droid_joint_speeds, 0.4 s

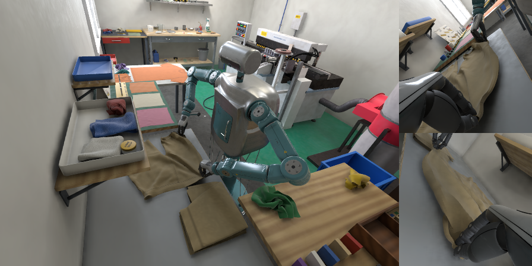R joints 46 80 -92 134 0 -24 57, 316 -220 19, 12 12 -99, 71 68 17, 0, tips 15 38 126, 22 51 126, 5 47 126. L joints 48 80 -81 130 70 -18 -17, 330 205 52, 10 -18 -98, -45 87 -21, 0, tips 16 -32 123, 21 -42 123, 5 -42 123. Torso joints 306. Base. Camera 678 831 860, -35 -73 -59, -92 38 7

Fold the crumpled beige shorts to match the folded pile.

[0.35, 0.10, -0.10, 0.08, 0.73, 0.02, -0.59, 1.00, 0.000, 0.000, 0.000, 0.000, 0.000, 0.000, 0.000, 0.000, 0.000, 0.03, 0.01, 0.11, 0.10, -0.22, -0.18, 0.37, 1.00, 0.000, 0.000, 0.000, 0.000, 0.000, 0.000, 0.000, 0.000, 0.000, 0.000, 0.000, 0.000, 0.000]
